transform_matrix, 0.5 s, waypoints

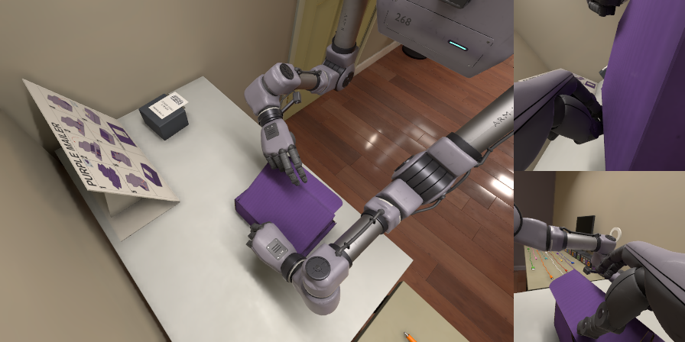R 381 -41 184, -2 69 -72, 68 54 50, 77, tips 16 1 125, 25 93 125, 5 93 125, -11 40 66, -27 37 59. L 537 -14 64, -2 -52 -86, 3 86 -52, 0, tips 15 -41 124, 21 -51 125, 5 -49 124, -12 -41 61, -27 -39 55. Base. Camera 718 121 746, -39 -35 -85, -72 69 4
right matrix: -0.733 0.680 -0.024 0.381 0.478 0.540 0.693 -0.041 0.484 0.497 -0.720 0.184; gripper: 0.077; thumb: 0.016 0.001 0.125; index: 0.025 0.093 0.125; middle: 0.005 0.093 0.125; ring: -0.011 0.040 0.066; little: -0.027 0.037 0.059
left matrix: -0.999 0.032 -0.024 0.537 0.040 0.856 -0.515 -0.014 0.004 -0.516 -0.857 0.064; gripper: 0.000; thumb: 0.015 -0.041 0.124; index: 0.021 -0.051 0.125; middle: 0.005 -0.049 0.124; ring: -0.012 -0.041 0.061; little: -0.027 -0.039 0.055
base: 0.000 0.000 0.000

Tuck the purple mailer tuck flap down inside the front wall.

right matrix: -0.677 0.733 -0.069 0.395 0.503 0.529 0.683 -0.041 0.537 0.428 -0.727 0.141; gripper: 0.078; thumb: 0.014 0.001 0.124; index: 0.024 0.093 0.125; ring: -0.011 0.040 0.065
left matrix: -0.999 0.033 -0.023 0.536 0.040 0.856 -0.515 -0.014 0.003 -0.515 -0.857 0.064; thumb: 0.016 -0.044 0.123; index: 0.021 -0.048 0.124; middle: 0.005 -0.048 0.124; ring: -0.011 -0.042 0.061
